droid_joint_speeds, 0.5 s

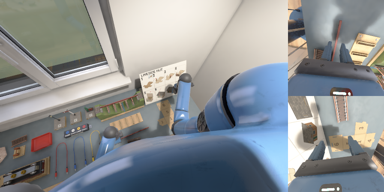R joints 33 6 97 1 -103 -127, 407 -430 131, 0 1 -100, -100 -6 0, 74. L joints -29 -21 109 0 -88 -60, 273 108 50, 0 0 -100, 100 2 0, 28. Torso joints 771. Base. Camera 91 -24 919, 45 -18 -87, -36 -93 0

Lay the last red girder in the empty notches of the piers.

[0.40, 0.18, -0.62, -0.01, 0.44, -0.44, 0.21, 0.00, 0.00, 0.00, 0.00, 0.00, 0.00, 0.70, 0.000, 0.000, 0.000, 0.000]
